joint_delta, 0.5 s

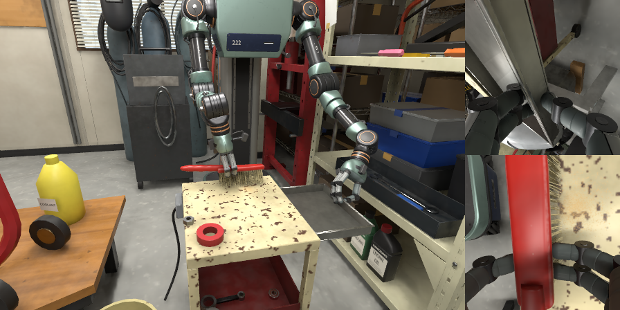R joints 9 -4 88 8 -97 2, 470 -169 40, 0 20 -98, 100 0 0, 30, tips 0 -32 131, 12 15 130, -12 15 130. L joints 25 7 39 65 -51 -133, 612 167 -21, 46 -61 -65, 23 78 -58, 0, tips 0 6 144, 12 -9 146, -12 -11 146. Torso joints 540. Camera 1232 -324 412, -91 20 -37, 21 98 1

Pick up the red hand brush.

R513522558523446588482t500515494i500488493m500489494 L499501500506498497500t500483491i500516492m500523487
